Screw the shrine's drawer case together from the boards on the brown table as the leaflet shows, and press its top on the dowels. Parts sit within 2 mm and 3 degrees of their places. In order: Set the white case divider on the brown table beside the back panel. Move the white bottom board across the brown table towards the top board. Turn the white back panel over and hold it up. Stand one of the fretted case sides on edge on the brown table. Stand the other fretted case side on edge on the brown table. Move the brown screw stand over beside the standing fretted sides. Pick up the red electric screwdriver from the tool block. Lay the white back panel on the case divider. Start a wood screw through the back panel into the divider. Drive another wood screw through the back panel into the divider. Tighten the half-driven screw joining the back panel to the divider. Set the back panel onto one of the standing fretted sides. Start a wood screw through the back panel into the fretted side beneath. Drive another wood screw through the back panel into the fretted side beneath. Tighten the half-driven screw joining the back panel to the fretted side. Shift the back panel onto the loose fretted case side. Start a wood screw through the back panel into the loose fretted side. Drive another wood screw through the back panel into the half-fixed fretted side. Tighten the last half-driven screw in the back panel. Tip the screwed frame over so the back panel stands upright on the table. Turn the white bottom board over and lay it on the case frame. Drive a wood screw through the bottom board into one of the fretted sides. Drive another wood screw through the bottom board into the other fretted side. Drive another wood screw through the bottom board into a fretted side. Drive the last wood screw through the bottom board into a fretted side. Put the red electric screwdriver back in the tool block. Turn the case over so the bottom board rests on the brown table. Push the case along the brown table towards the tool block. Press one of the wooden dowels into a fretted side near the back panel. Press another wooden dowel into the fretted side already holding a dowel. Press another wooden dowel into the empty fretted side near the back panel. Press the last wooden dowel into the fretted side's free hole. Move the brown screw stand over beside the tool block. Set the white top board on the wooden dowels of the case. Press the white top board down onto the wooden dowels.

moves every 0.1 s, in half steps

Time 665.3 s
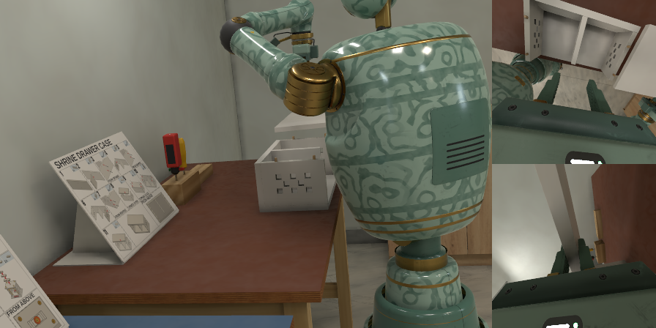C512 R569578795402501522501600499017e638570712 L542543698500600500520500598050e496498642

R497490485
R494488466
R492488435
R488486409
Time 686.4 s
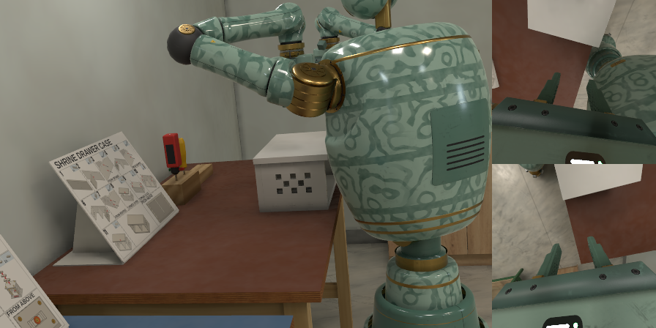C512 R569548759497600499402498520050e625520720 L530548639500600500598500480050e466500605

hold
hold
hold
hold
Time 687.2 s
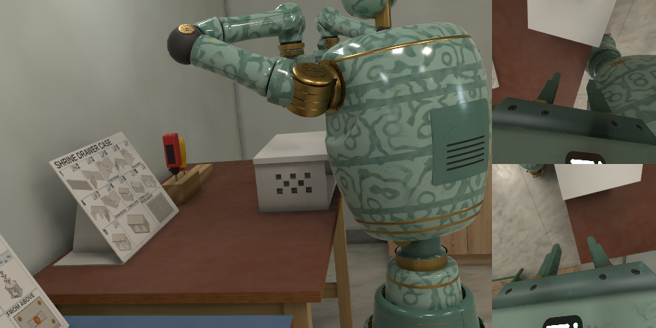C512 R569548759497600499402498520050e625520720 L530548639500600500598500480050e466500605

done
